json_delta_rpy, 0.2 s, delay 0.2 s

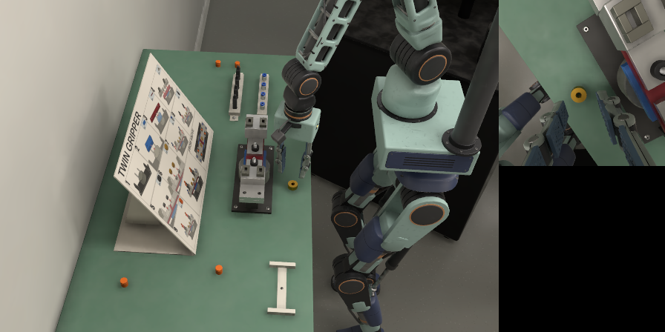R 308 143 79, 0 0 -100, 96 -27 0, 42. Base. Camera 360 1154 1144, 4 -69 -73, -100 -7 1

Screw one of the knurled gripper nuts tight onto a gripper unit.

{"arm": {"position": {"x": -0.1, "y": -0.3, "z": -1.0}}}
